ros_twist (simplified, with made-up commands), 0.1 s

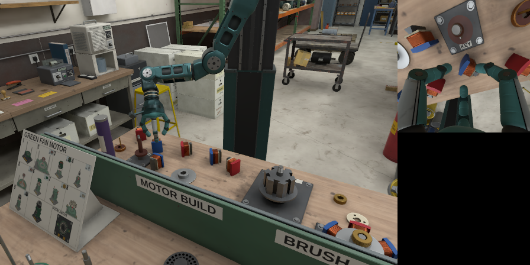R 223 -373 848, 0 1 -100, -94 -33 0, 55, tips 0 -36 153, 30 18 152, -31 18 152. Base. Camera 1159 -12 1383, -87 -16 -47, -17 98 -3

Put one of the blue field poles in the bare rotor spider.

twist: {linear: {x: 0.000, y: -0.006, z: -0.103}, angular: {x: 0.01, y: -0.03, z: 0.03}}
gripper: {position: 0.055}
thumb: {thumb_x: 0.000, thumb_y: 0.000, thumb_z: 0.000}
index: {index_x: 0.000, index_y: 0.000, index_z: 0.000}
middle: {middle_x: 0.000, middle_y: 0.000, middle_z: 0.000}
cmd_vel: {linear: {x: 0.000, y: 0.000}, angular: {z: 0.00}}
